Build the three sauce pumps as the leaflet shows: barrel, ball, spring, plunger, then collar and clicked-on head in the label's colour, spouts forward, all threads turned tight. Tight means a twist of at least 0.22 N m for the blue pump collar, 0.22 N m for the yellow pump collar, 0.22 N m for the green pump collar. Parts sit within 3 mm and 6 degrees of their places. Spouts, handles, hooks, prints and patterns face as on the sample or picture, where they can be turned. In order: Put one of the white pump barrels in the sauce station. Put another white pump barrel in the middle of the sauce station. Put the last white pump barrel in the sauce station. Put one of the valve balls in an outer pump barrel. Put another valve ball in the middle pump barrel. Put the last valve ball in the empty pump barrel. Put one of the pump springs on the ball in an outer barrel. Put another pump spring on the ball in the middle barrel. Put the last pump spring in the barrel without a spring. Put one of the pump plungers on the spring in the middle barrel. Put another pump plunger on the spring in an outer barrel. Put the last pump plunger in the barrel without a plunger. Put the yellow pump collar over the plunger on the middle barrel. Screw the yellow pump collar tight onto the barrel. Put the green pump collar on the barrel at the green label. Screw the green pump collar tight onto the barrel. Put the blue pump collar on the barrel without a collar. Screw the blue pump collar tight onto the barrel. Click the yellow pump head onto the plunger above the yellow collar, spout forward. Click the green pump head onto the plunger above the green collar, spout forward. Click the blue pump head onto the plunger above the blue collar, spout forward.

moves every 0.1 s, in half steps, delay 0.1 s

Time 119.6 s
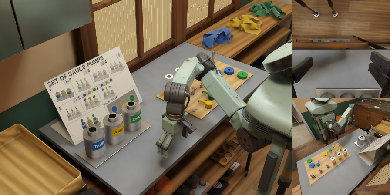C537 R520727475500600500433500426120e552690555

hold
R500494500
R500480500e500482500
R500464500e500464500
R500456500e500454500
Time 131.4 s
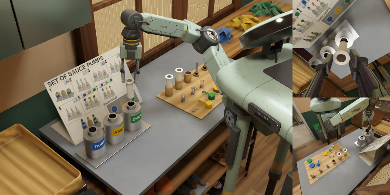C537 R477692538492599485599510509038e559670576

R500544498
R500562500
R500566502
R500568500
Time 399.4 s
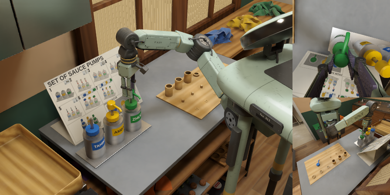C537 R477708538499600500453500412032e551680577

R500506502
hold
hold
R500504500
hold
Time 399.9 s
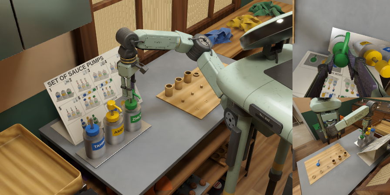C537 R477708538499600500453500412032e551680577

R500500500500500500500
hold
hold
hold
R500500500500500500514
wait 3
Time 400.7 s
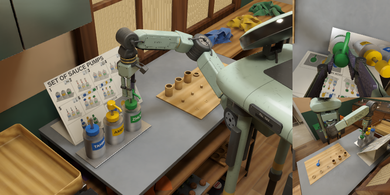C537 R477708538499600500453500412039e552680577

hold
hold
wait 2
R500480500500500500503
R502460504
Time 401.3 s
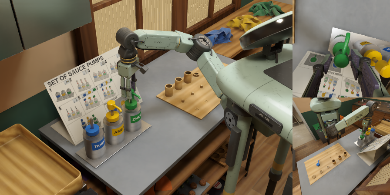C537 R477708538499600500453500412046e551679577

R513454513
R530464528
R559484552500504498500
R581504572500508498500
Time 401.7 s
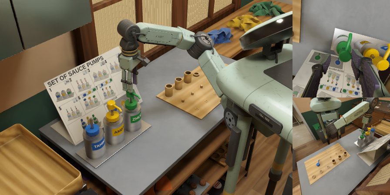C537 R481699542499600500453500412049e558677579

R591516584500514500500
R594522587500518500500e624504530
R596528587500520498500e631500521
R596530585500520498500e619516516
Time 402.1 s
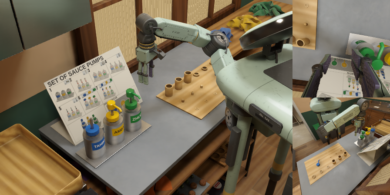C537 R500703560499600500444500417049e582679586

R592532584500520498500e618512504
R594534587500520498500e621508494
R593532582500520500500e609516489
R591536580500520500500e606508479
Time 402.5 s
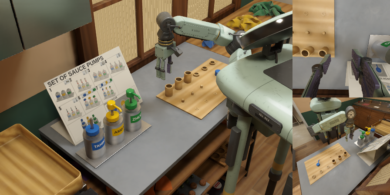C537 R520710577500600500432500426049e607683586

R593538582500520498500e600508473
R594536585500520498500e588518476
R592538584500520500500e580522473
R591538584500520500500e575504463
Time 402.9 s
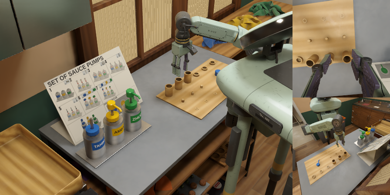C537 R539717595500600500422499437049e626686580

R593538582502520498500e567506464
R593538582502520498500e556520474
R591540580500520500500e547530481
R593542582500520500500
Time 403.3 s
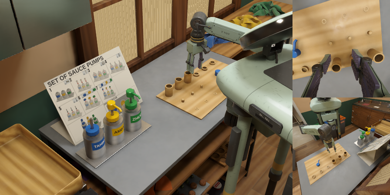C537 R559726612500600500414500449049e639690574

R589540580502520498500
R591542582502520498500
R589542582500520500500
R585542578500518500500
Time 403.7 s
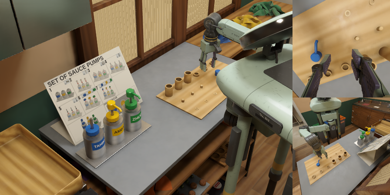C537 R578734629500600499407500462049e645696572

R564536558502514498500
R545526541502510498500
R523514522502506498500
hold
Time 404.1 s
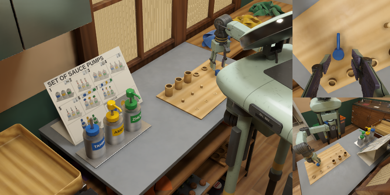C537 R591741641500600499404500471049e646699572

hold
hold
hold
hold
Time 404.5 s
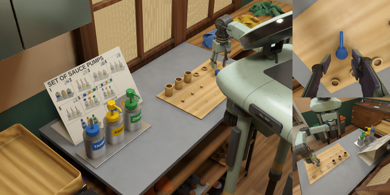C537 R591741641500600500404500471049e646699572

R498522500
R498544502
R500550502
R500538500
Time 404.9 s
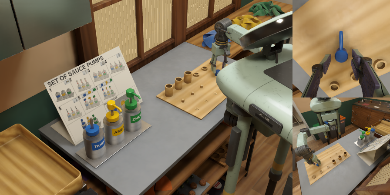C537 R591748641500600500404500471049e647703572

R500522500
R500508500
hold
hold
R500500500500500502474
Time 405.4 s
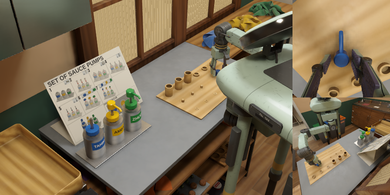C537 R591751641500600500404500471049e647704572

hold
R500500500500500500500
hold
hold
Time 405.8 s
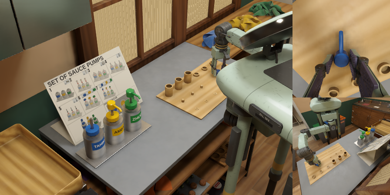C537 R591751641500600500404500471033e647704572

hold
hold
hold
hold
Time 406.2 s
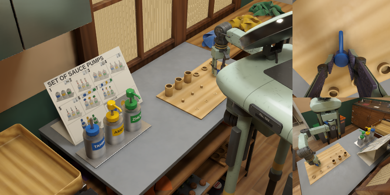C537 R591751641500600500404500471032e647704572

hold
hold
hold
R496476498
R491450491
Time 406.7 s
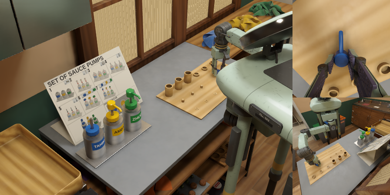C537 R591751641500600500404500471032e647703572

R477428478
R462422463500498500500
R444420446500496500500
R428424433500494500500
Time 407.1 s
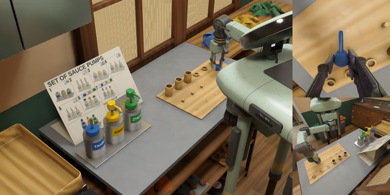C537 R585736636500600501404500471032e645695571

R421432422498492500500
R417440418498492500500
R414446414498490500500
R412450414498490502500e465460508
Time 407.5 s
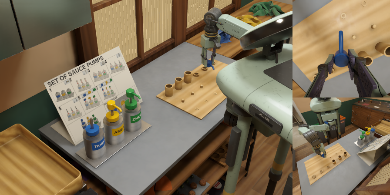C537 R568722619500600501406501466032e640687572

R410454412498490502500e459458509
R410458410498490502500e453460511
R408462408498490500500e447462512
R410466410498490500500e441462512
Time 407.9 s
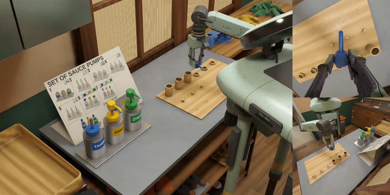C537 R550713601500600500409500459032e630678574

R412468410500490502500e437460510
R410470408500490502500e431466511
R412472408498492502500e418488525
R410474406498492500500e406494528
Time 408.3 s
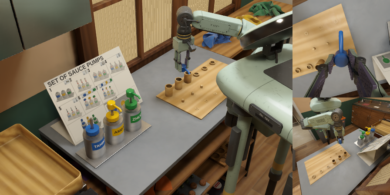C537 R531706581500600501412500452032e615672577

R412476408498490500500e398500527
R412476406500490502500e397488513
R412478408500490502500e389494509
R408480406500490502500e382492500
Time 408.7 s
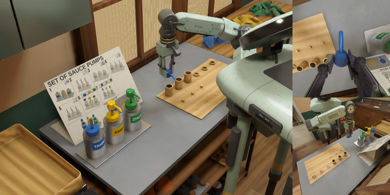C537 R513701562500600500415500447032e592670581

R408484406500490502500e380494490
R410484408500492502500e377498482
R408484406500492502500
R408488410498490500500e380500462
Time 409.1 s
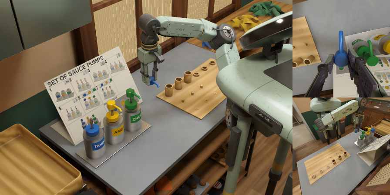C537 R493697542500600500419500441032e567668577

R406490409500490502500e377508454
R402494409500490502500
R400496411500490502500
R402498415500490502500
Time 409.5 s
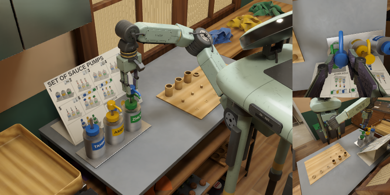C537 R473695522501600500424501435032e542669564

R399502419500490502500
R395510421500490502500
R399520429500492504500
R408528440500492504500
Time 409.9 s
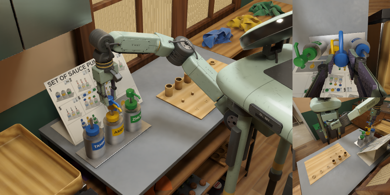C537 R452696505501600500428501430032e522671544

R436534462500494502500
R461534479500496502500
R482522497
R494508502
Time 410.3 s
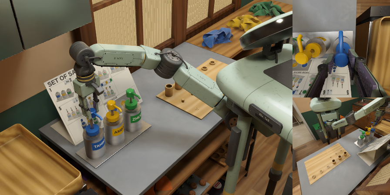C537 R441703497500600500431500428032e515675535

hold
hold
R498504502
R498510504500498500500
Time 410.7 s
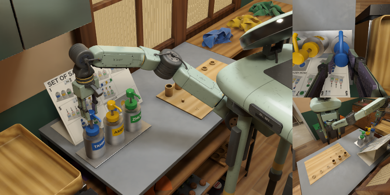C537 R440703497500600500431499427032e515675536

R498516502
R500518502
R498520500
R498522500
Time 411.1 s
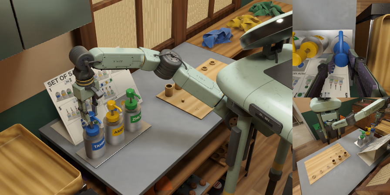C537 R440706498499600500432499427032e515676537

R498528500
R498530500
R498530502
hold
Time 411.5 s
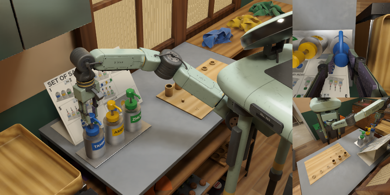C537 R440708497499600500432499427032e515677538

hold
hold
R496514502
R496508502
hold
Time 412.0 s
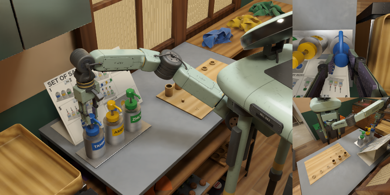C537 R440708498499600499432499427032e515677538

hold
hold
R498500500
hold
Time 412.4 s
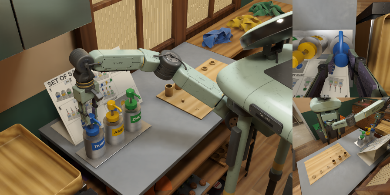C537 R440708498500600499432499427032e515677538

hold
hold
R500500500500500500514
hold
hold
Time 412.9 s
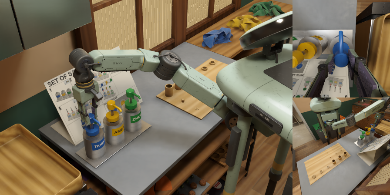C537 R440708498500600500432500427034e515677538

hold
hold
hold
R500484500500500500524
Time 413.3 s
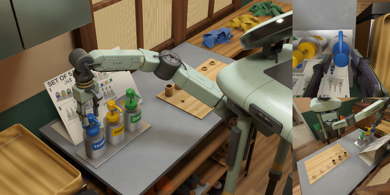C537 R440708498500600500432500427046e515677538

R504466500500500502500
R516446501501500508500
R532440502501500514500
R560438504499500522500
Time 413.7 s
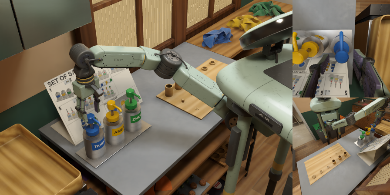C537 R442700498496600500432497427064e519672539

R582446504498500528500e570480589
R580458503498500526500e563494582
R560474504499500518500
R530490502499500508500
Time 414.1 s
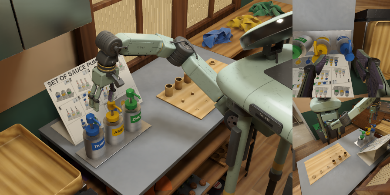C537 R457690498478597499434484427070e532668555

hold
hold
hold
hold
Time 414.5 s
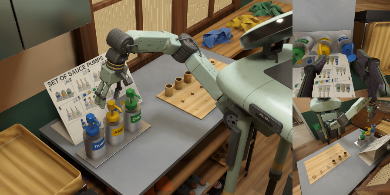C537 R459689498476597499434483427070e533668556

hold
hold
hold
hold
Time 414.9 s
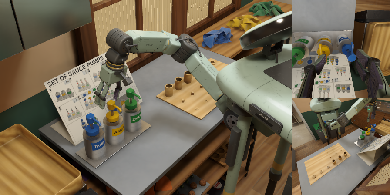C537 R459689498476597499434483427070e533668556

hold
hold
hold
hold
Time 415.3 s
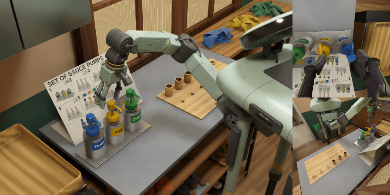C537 R459689498476597499434483427070e533668556

done
